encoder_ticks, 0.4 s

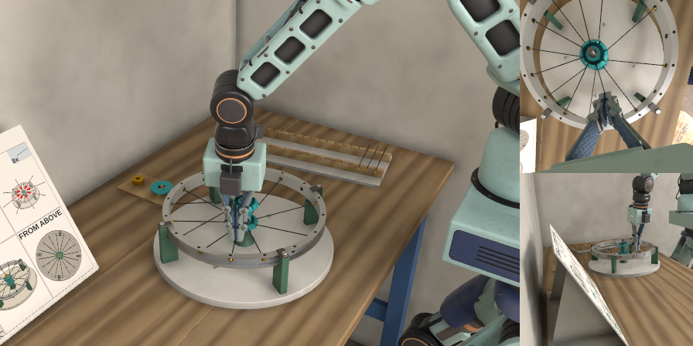R joints -52 38 -23 107 8 39 -86, 445 227 108, 6 -15 -99, -92 -38 0, 0. Torso joints 357. Base. Camera -19 967 752, 42 -75 -51, -86 -51 3
1452,2485,1781,3261,2142,2494,1074,0,357,0,0,2048

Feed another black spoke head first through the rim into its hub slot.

1454,2485,1781,3262,2142,2493,1072,12,357,0,0,2048
